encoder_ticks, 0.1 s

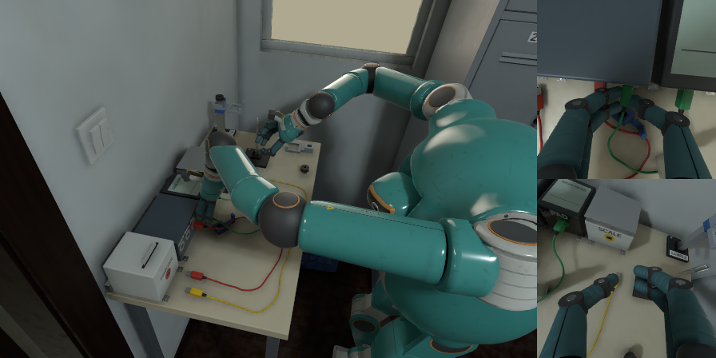R joints 55 69 -47 130 40 -82 140, 493 -242 130, 68 -4 -73, 25 -93 29, 20, tips 0 -19 145, 12 18 146, -12 18 147. L joints 92 18 -79 55 -102 79 -30, 585 0 47, 20 6 -98, 6 -100 -5, 7, tips 0 12 144, 12 -12 146, -12 -12 146. Torso joints 484. Base. Camera 300 605 745, 15 -74 -65, -97 -23 4
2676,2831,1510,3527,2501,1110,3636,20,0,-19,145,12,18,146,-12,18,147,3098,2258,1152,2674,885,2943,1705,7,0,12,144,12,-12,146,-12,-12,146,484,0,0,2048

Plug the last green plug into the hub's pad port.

2677,2828,1509,3519,2502,1114,3631,20,0,-20,146,12,18,146,-12,18,146,3098,2244,1154,2630,881,2928,1677,0,0,-17,125,12,14,133,-12,13,133,484,0,0,2048
